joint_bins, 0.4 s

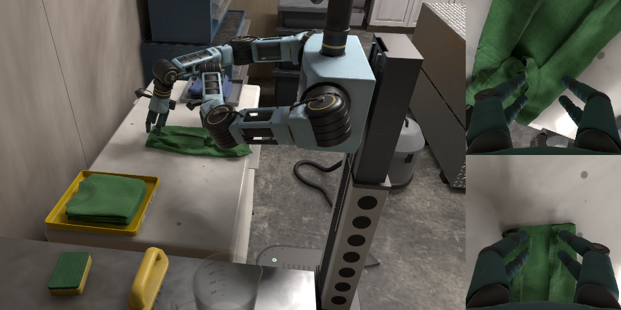R joints 76 26 -80 73 -114 78 -43, 613 -135 48, 25 1 -97, 0 -100 -1, 46, tips 18 -31 131, 19 31 131, -19 31 131, -19 -31 131. L joints 68 -13 -78 68 -115 94 21, 409 -155 47, 0 -5 -100, 55 -83 4, 52, tips 18 34 131, 19 -34 131, -19 -34 131, -19 34 131. Torso joints 696. Base. Camera 193 983 764, 10 -80 -59, -99 -13 1

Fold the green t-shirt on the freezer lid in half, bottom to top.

133 140 134 139 134 139 138 104 128 128 128 128 128 128 128 128 128 128 128 128 128 132 140 139 127 137 148 119 128 128 128 128 128 128 128 128 128 128 128 128 128 128 128 128
